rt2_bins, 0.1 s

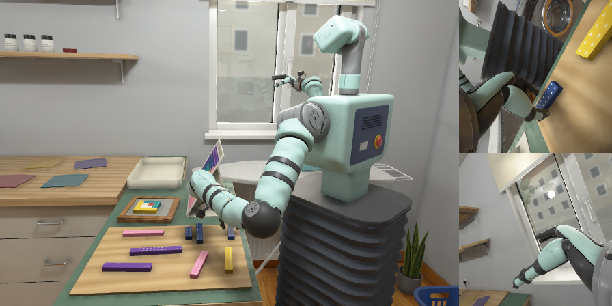R 515 -227 499, 74 64 -19, 66 -65 38, 81, tips 13 -10 103, 18 89 104, 3 90 105. L 193 327 35, 25 -21 -95, 64 76 0, 21, tips 12 -16 105, 13 -63 105, 5 -37 62. Base. Camera -496 944 551, 72 -64 -27, -66 -75 2

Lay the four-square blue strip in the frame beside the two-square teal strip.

0 128 128 128 128 128 128 0 128 128 128 128 128 128 128 128 128 128 128 125 128 128 128 209 128 127 128 128 130 128 128 128 128 128 128 128
